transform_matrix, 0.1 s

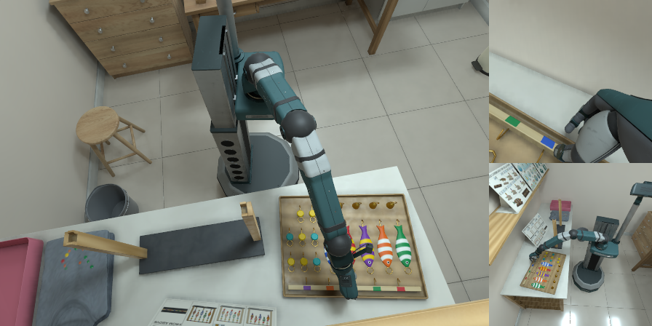R 381 -706 867, 29 1 -96, 1 -100 -1, 11, tips 15 28 124, 15 65 125, 6 44 74. Base. Camera 123 -708 1908, -11 39 -91, 99 5 -10
matrix: 0.956 0.013 0.294 0.381 0.010 -1.000 0.013 -0.706 0.294 -0.010 -0.956 0.867; gripper: 0.011; thumb: 0.015 0.028 0.124; index: 0.015 0.065 0.125; middle: 0.006 0.044 0.074
base: 0.000 0.000 0.000

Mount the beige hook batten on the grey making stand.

matrix: 0.956 0.012 0.294 0.381 0.010 -1.000 0.007 -0.707 0.294 -0.003 -0.956 0.867; gripper: 0.012; index: 0.015 0.066 0.125; middle: 0.006 0.044 0.075
